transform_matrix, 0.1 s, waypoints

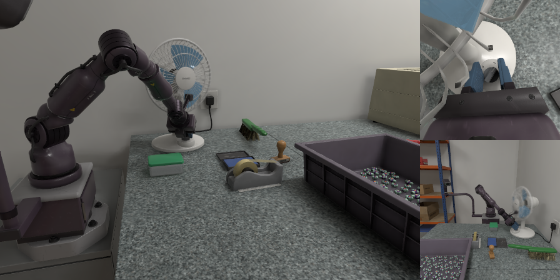R 393 222 64, 27 71 -65, 93 -36 0, 31. Camera 253 -760 361, 22 92 -32, 97 -23 0
matrix: 0.231 0.934 0.274 0.393 0.609 -0.358 0.708 0.222 0.759 0.003 -0.651 0.064; gripper: 0.031

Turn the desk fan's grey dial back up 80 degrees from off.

matrix: 0.222 0.939 0.261 0.393 0.615 -0.343 0.710 0.221 0.757 0.003 -0.654 0.064; gripper: 0.026
